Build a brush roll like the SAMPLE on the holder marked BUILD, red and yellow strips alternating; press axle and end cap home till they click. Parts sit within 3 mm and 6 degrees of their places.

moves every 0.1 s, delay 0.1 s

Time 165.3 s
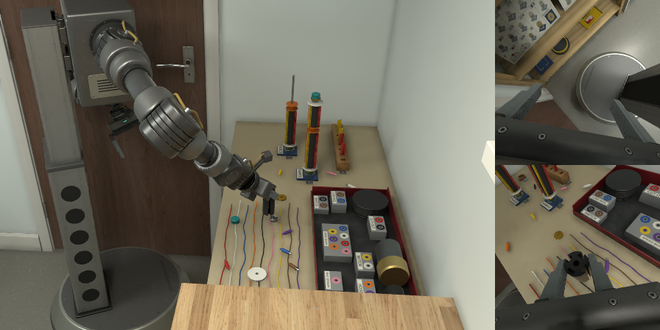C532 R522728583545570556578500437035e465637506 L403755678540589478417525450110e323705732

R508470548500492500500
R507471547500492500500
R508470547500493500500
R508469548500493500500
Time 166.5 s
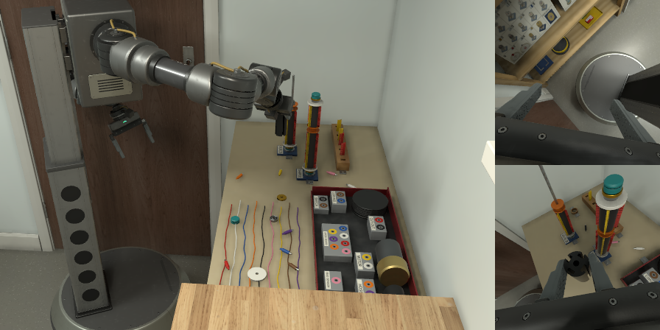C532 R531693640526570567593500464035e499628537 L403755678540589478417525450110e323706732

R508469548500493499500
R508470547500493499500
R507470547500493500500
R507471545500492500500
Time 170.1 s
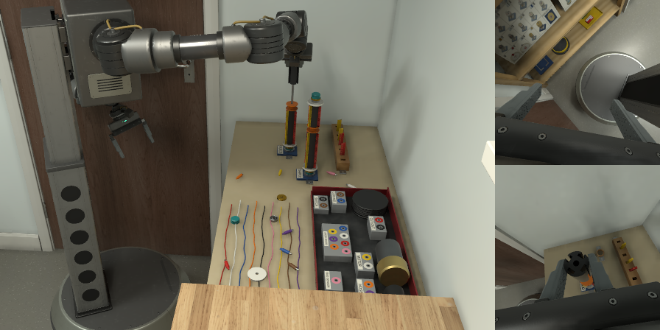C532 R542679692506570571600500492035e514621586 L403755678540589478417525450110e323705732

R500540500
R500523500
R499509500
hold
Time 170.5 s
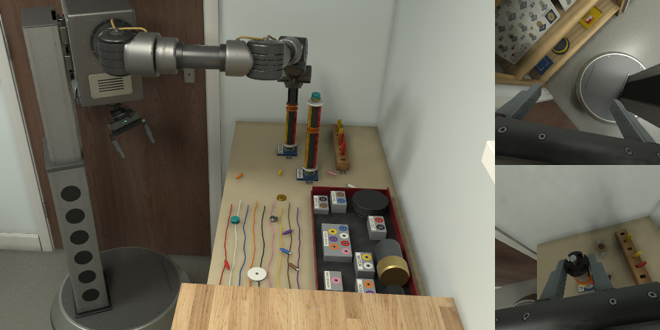C532 R542696693506570571600500492035e514631587 L403755678540589478417525450110e323705732

hold
hold
R500502500500500500513
hold
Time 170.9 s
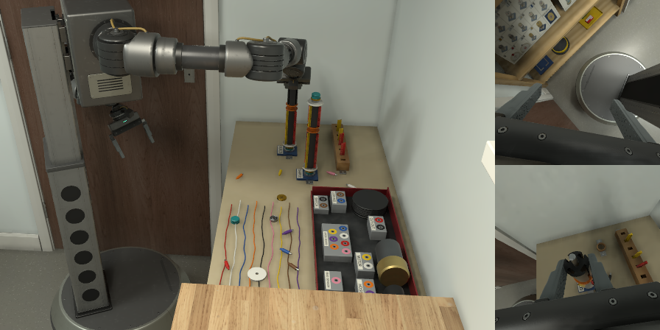C532 R542696692506570572600500492035e514631587 L403755678540589478417525450110e323705732

R500501500
hold
R500497498e500496498
R499489487e500488487
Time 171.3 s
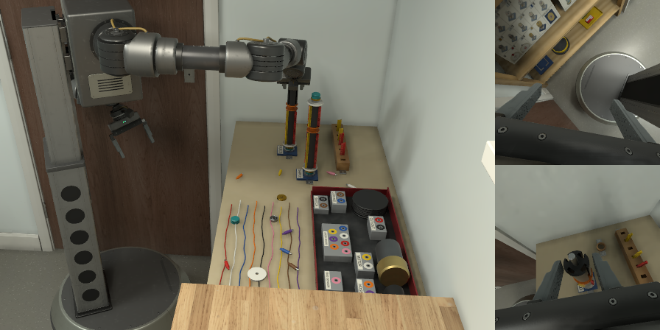C532 R542696692506570572600500492048e514631587 L403755678540589478417525450110e323705732

R498480474500501500472
R499475461498507501500
R500475453496514502500
R501475448494521503500
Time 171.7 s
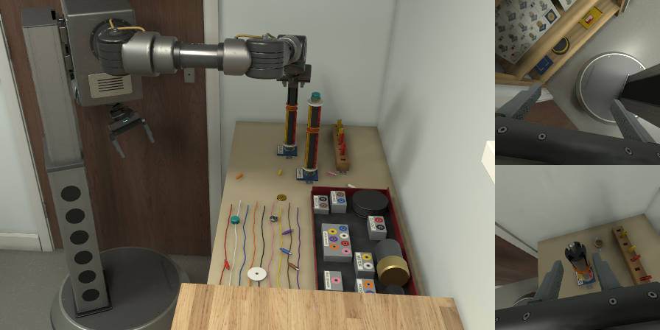C532 R542690684508570571599500488041e513626578 L403755679540589478417525450110e323705732

R501475446492525504500
R502475444491528505500
R502476443491528504500
R502476442491529504500e488468480
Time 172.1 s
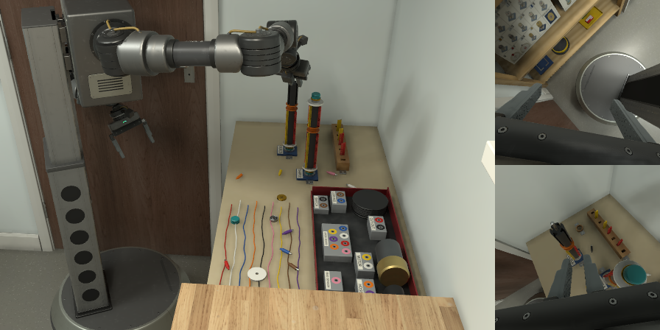C532 R543679659528578556588502453020e509614560 L403755678540589478417525450110e323705732

R501478445491527504500e488467484
R501485464494518503500e493480493
R500494485e497491498
R501500498
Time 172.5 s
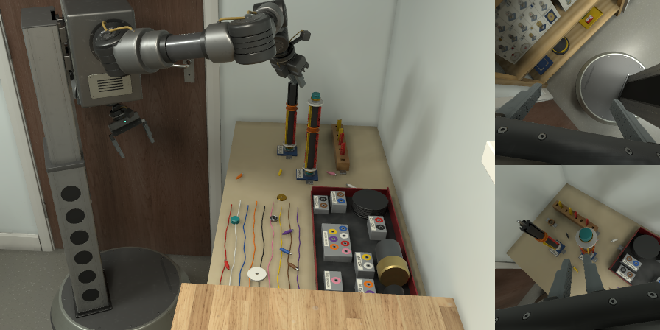C532 R543671641539584539570500429020e505606555 L403755678540589478417525450110e323705732

hold
hold
hold
B501500501
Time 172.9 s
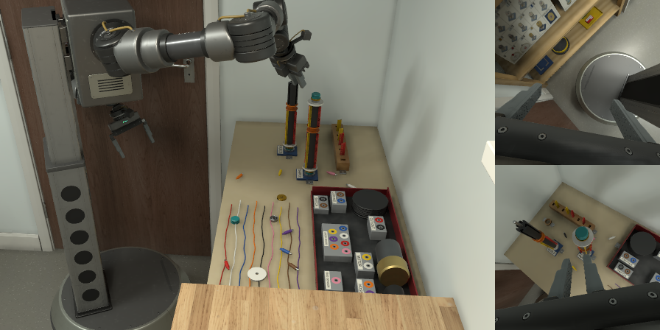C532 R543672641539584538570500429020e505605556 L403755678540589478417525450110e323706732

B504500508
B510500521
R501501502 B517500535
R502501504 B524501545
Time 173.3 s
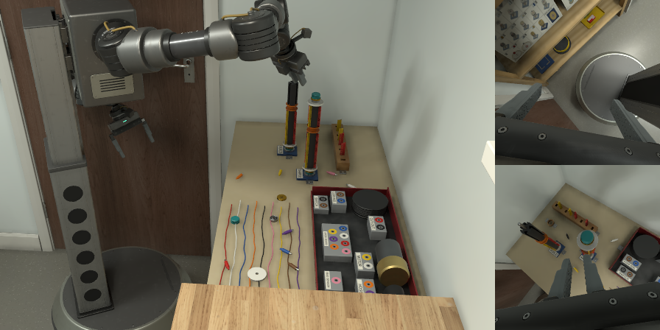C532 R545671650537584540574500432020e515605566 L403755680542589481420526446110e320705729

B529501554
R501501503 B532501559
R500500501 B533501564
L499500500 B533501567
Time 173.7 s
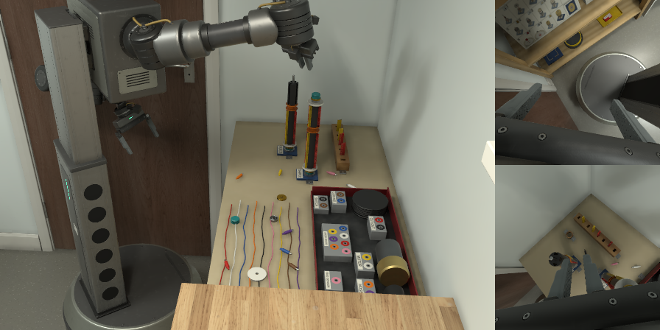C532 R553672687529584546585500447020e539605600 L408755690544589488431525432110e317706722

B531501564
B529501559
B524501550
B517500537
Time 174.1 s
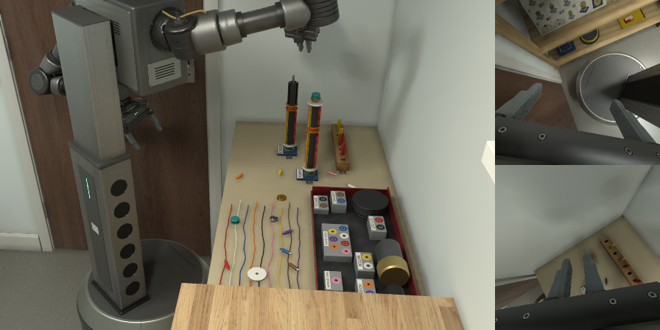C532 R553672726519584550593500464020e555605635 L410755701546589497446525420110e315705715

B511500524
R499498496
R500498496
R500499497
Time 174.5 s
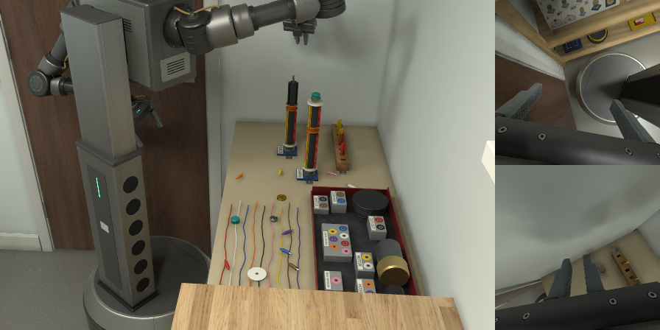C532 R552672736517584551595500469020e558605643 L411755704546589499450525417110e315705714

hold
hold
R500501501
hold
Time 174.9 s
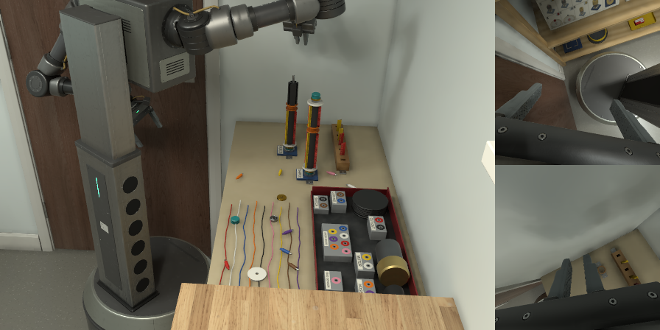C532 R552672736516584551595500470020e558605643 L410755704546589500450525417110e315705714

hold
hold
hold
hold
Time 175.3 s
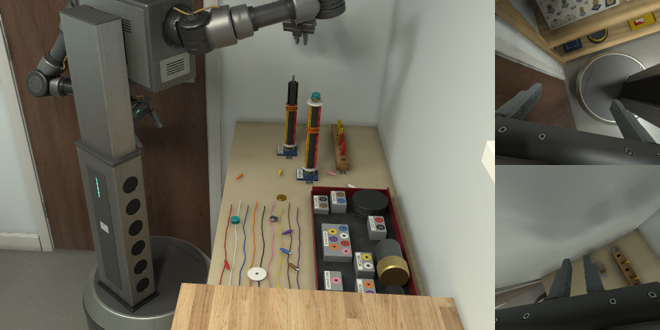C532 R551672736516584552595500470020e558605643 L410755704546589500450525417110e315705713

R509515485498509503500
R517530470496518505500
R523539460495523507500
R523539461496523507500
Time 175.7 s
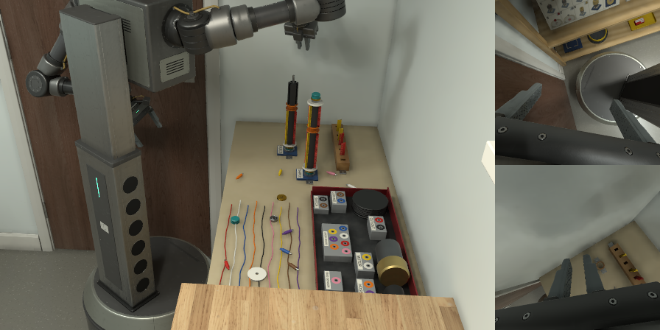C532 R556679729520587546589503455020e560610639 L410755704546589500450525417110e315705713

R523539461496523507500
R521538461495523506500
R521538461495523506500e502513487
R520538461495522506500e502515486
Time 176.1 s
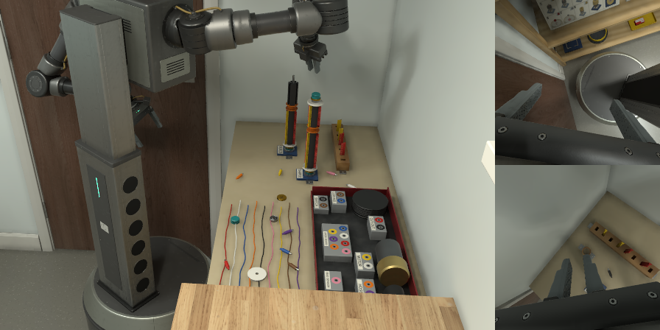C532 R564693715524591535573507432020e561616634 L410755704546589500450525417110e315705713

R521538461495523507500e501516487 Le500500500
R521539461495523507500
R521538461495523507500
R520538461495523506500
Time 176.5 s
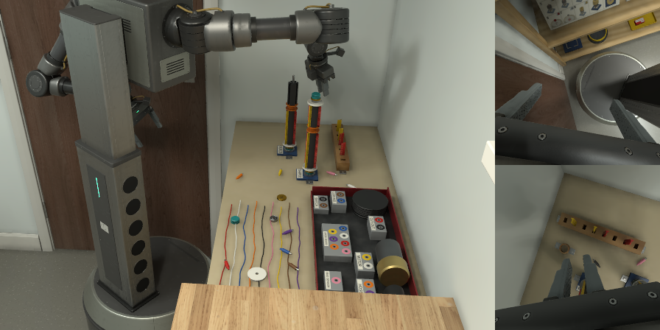C532 R573710698524595519544507410020e562624627 L410755704546589500450525417110e315705713

R520538461495523506500
R519538461495523507500
R519538462495523507500
R517537465496521506500
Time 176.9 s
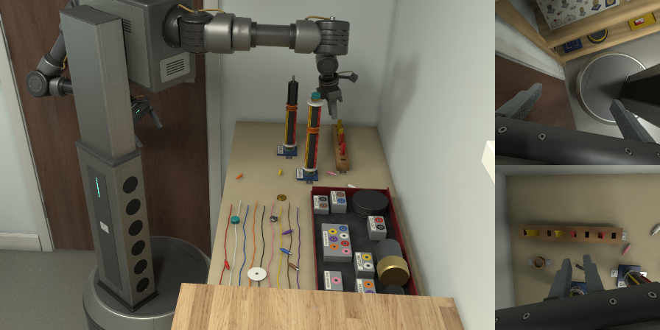C532 R581725682518598506513503401020e561631624 L410755704546589500450525417110e315705713

R512535475497514504500
R507530486499507502500e500513506
R502519496e500507505
R501507500500501499500
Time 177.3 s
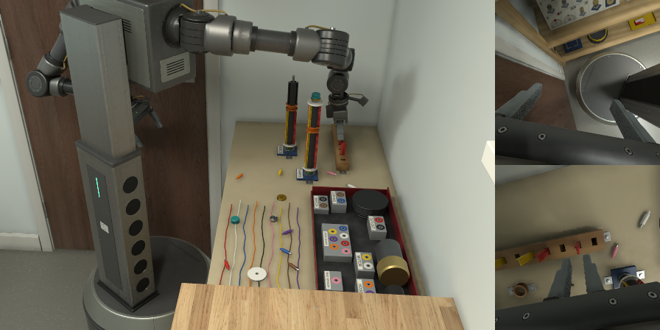C532 R586739673513599499495500400020e561637625 L410755704546589500450525417110e315706713

hold
hold
hold
R499509500
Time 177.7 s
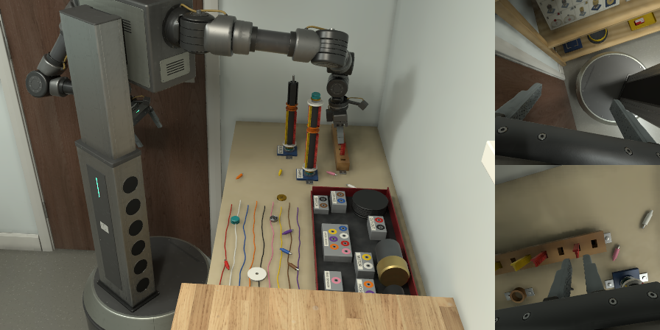C532 R586740674514599499494500400020e561637626 L410755704546589500450525417110e315706713

R499517500
R499517500
R500510500
hold
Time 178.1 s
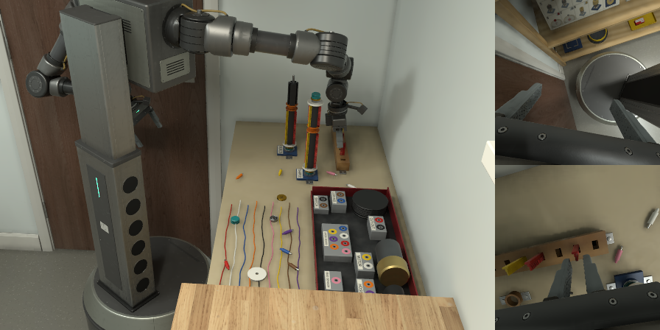C532 R586745674514599499495500400020e561640627 L410755704546589500450525417110e315706713

hold
hold
R500500500500500500480
hold
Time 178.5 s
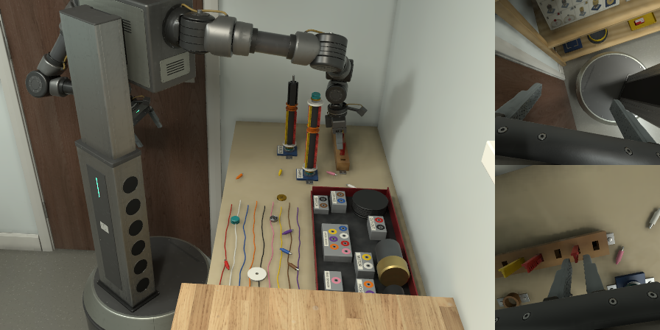C532 R586745674514599499495500400017e561640627 L410755704546589500450525417110e315706713

hold
hold
R500494500
R500484500
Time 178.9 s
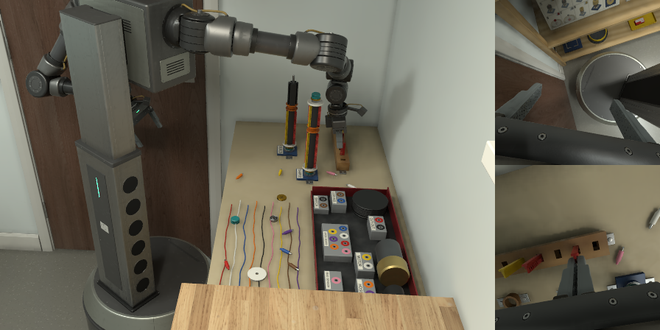C532 R586745673514599499495500400003e561640627 L410755704546589500450525417110e315706713

R500476500
R500473500
R499479501
R500489500
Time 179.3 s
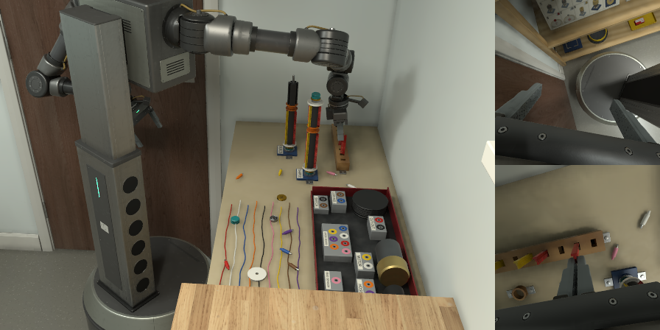C532 R586736674514599500495500400003e561636625 L410755704546589500450525417110e315706713

hold
hold
R500500500
R498497500500497500500
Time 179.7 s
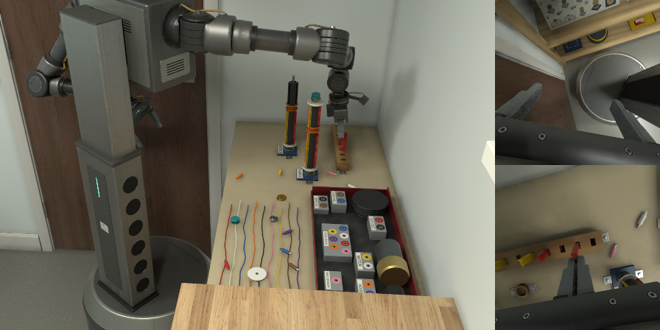C532 R586735674514599499495500400003e561635624 L410755704546589500450525417110e315706713

R494484501500485500500
R489470502500472500500
R486461503500464501500
R484460502500463501500e497476482
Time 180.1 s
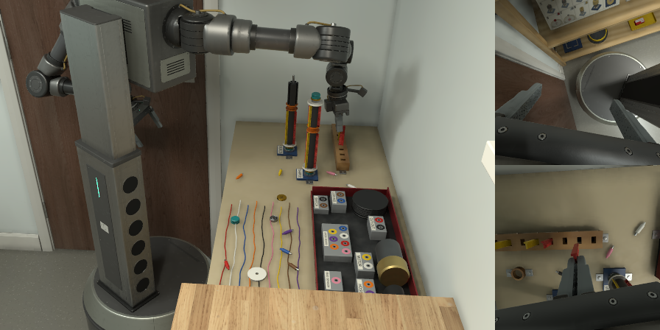C532 R582725674514599504526500403003e561630619 L410755704546589500450525417110e315706713

R484461502500463500500 Le500499501
R484463502500463500500
R483464503500462500500
R481464504499462501500
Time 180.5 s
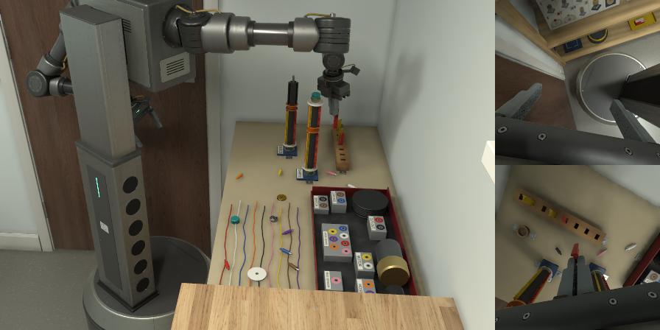C532 R576710675510599510571500429003e560621612 L410755704546589500450525417110e315705713

R478463504499462501500
R475461505500462500500
R472462507500462500500e496477496
R472464508500463501500e496473502
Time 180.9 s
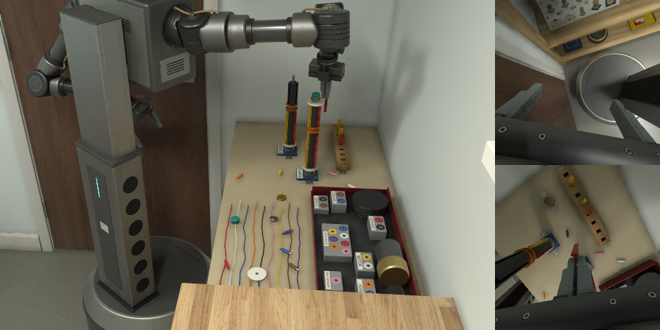C532 R566695677504599514597500474003e558615609 L410755704546589500450525417110e315705713

R473466509500463501500e495469506
R475468510500462501500e496473508
R476469511500462500500e497478510
R476469513500462500500e496474514
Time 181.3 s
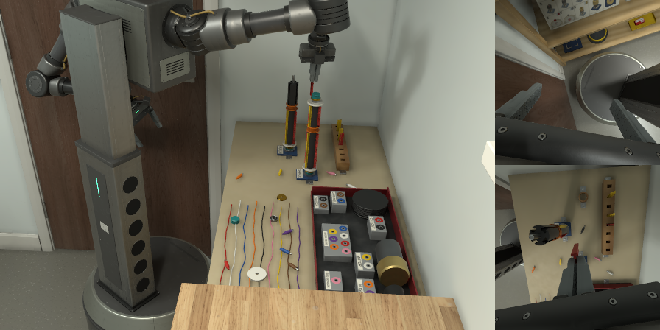C532 R557683680497599514598500520003e557606610 L410755704546589500450525417110e315706713

R477471512499463500500e494470516
R479474511499465500500e494473516
R485487508500476501500
R493501504
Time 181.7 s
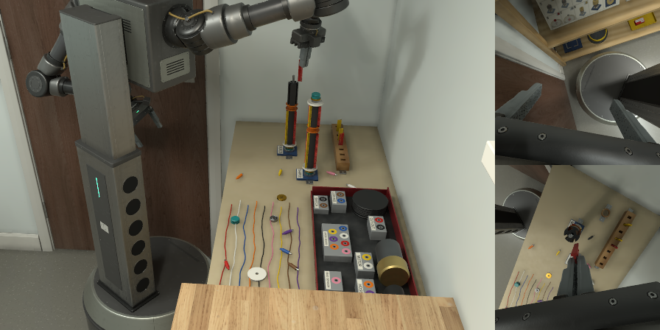C532 R548672685491599510575500566003e554594617 L410755704546589500450525417110e315705713

R498508501
R500507500500500500500
R500504500
R499502501
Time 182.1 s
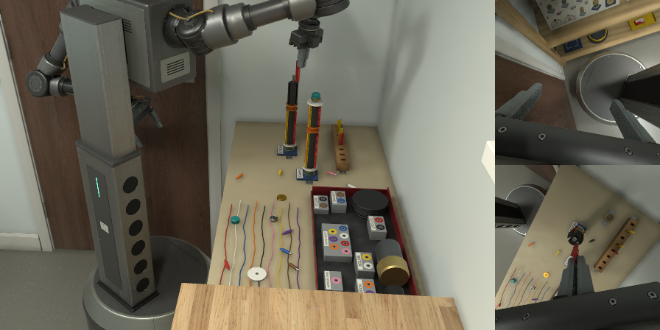C532 R547675685490599510574500567003e555596618 L411755704546589500450525417110e315705713

hold
hold
hold
hold
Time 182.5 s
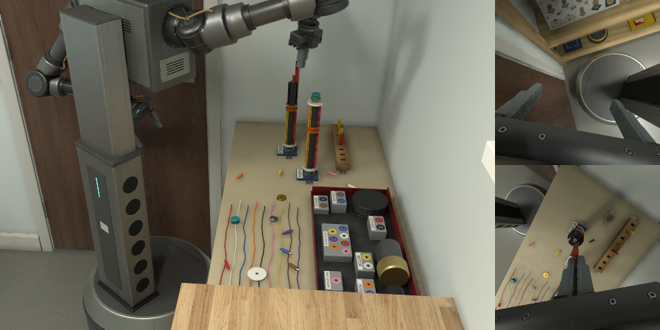C532 R547675685490599510574500567003e555596618 L410755704546589500450525417110e315705713

hold
R500502500
R500504499
R500506499
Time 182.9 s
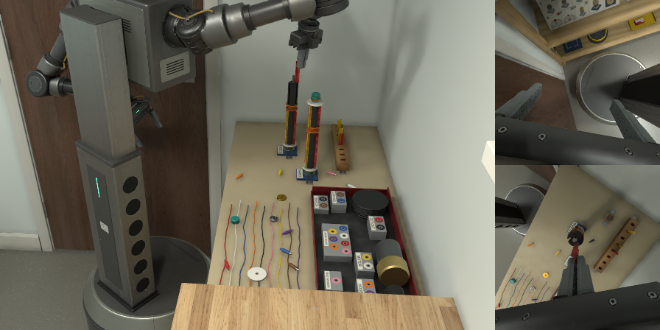C532 R547675685490599510574500567003e555596618 L410755704546589500450525417110e315705713

R500507499
R500505500
hold
R500500500
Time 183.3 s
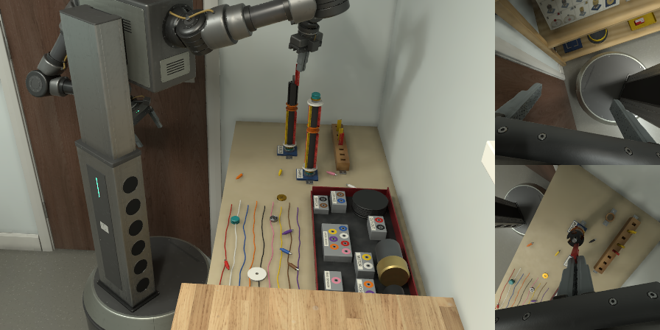C532 R547678685490599510574500567003e556597618 L410755704546589500450525417110e315705713

R500500500
hold
R500509500
R500525500
R500538500
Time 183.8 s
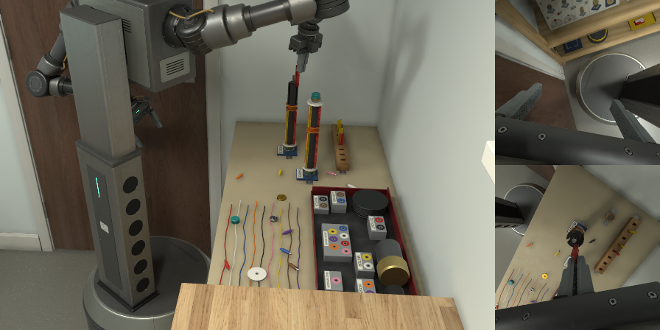C532 R547682685490599510574500567003e556599619 L410755704546589500450525417110e315705713

R500542500e506518507
R500534500
R500523500
R500512499
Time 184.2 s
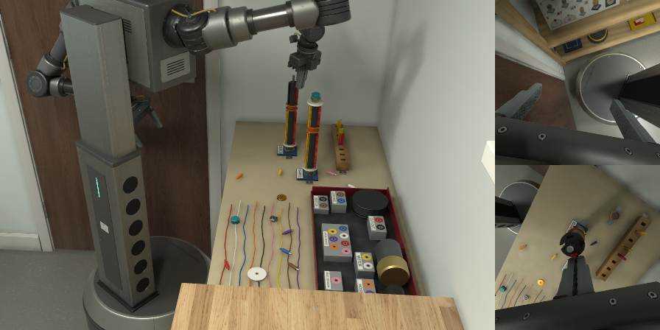C532 R547696685490599510574501567003e559606621 L410755704546589500450525417110e315706713

hold
hold
R500501500
hold
R500501500500500500511
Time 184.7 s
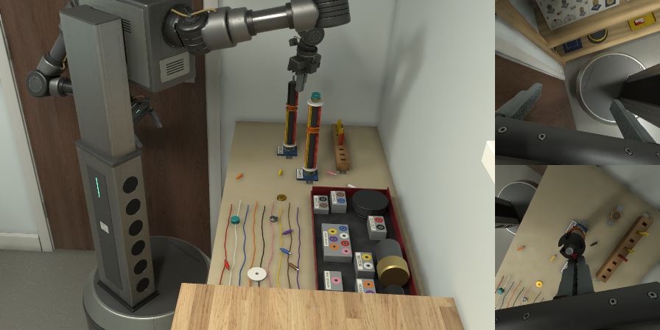C532 R547696685490599510574500567003e559606621 L410755704546589500450525417110e315705713

hold
hold
hold
R500497500
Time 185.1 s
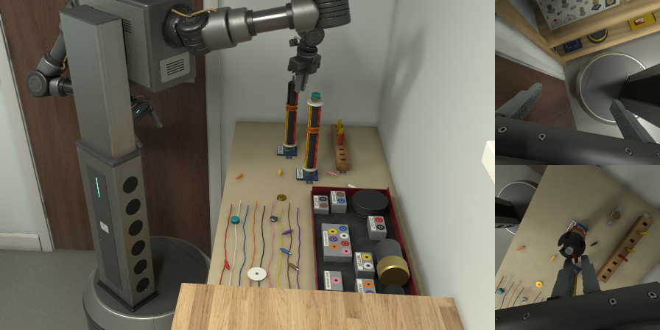C532 R547697685490599511574500567014e559607620 L410755704546589500450525417110e315706713

R501485500
R504473500500502500506
R513474502500513500500
R522485504499526500500
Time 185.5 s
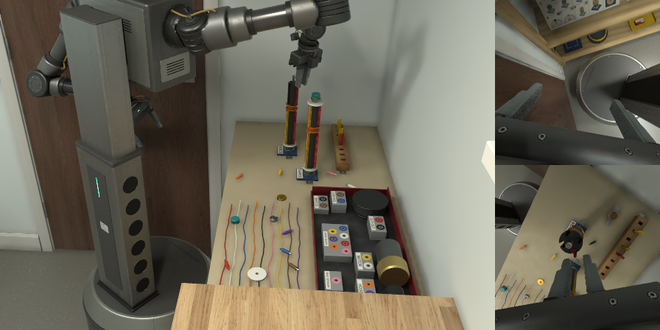C532 R549689685491599511578500562020e558603619 L410755704546589500450525417110e315705713

R530504506499534500500
R533518507500537500500e503509506
R528525506500538500500
R521524504500538499500
